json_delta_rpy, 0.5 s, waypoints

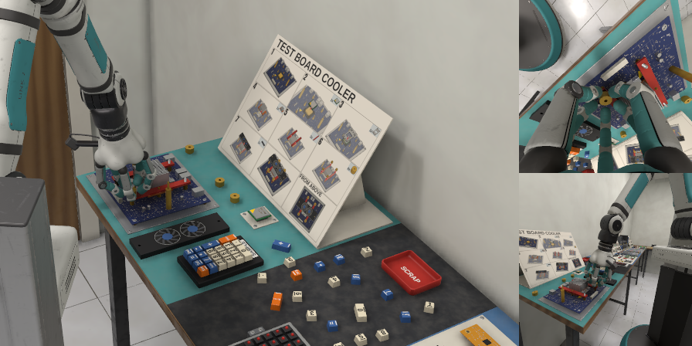R 507 -136 57, 16 -14 -98, 47 -86 19, 27, tips 0 -22 146, 20 -7 146, 13 17 147, -12 17 147, -20 -7 147. Base. Camera -953 -409 1085, 83 1 -56, 3 -100 4

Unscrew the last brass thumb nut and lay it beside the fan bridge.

{"arm": {"position": {"x": 0.6, "y": -0.2, "z": -3.0}, "rotation": {"roll": 7.2, "pitch": -2.7, "yaw": -38.6}, "index": {"index_x": 0.1, "index_y": 0.0, "index_z": 0.0}, "middle": {"middle_x": 0.2, "middle_y": -0.4, "middle_z": 0.2}, "ring": {"ring_x": 0.0, "ring_y": -0.1, "ring_z": 0.0}, "little": {"little_x": 0.1, "little_y": 0.1, "little_z": 0.0}}, "base": {"forward": 0.1, "left": 0.0, "turn_left": 0.0}}
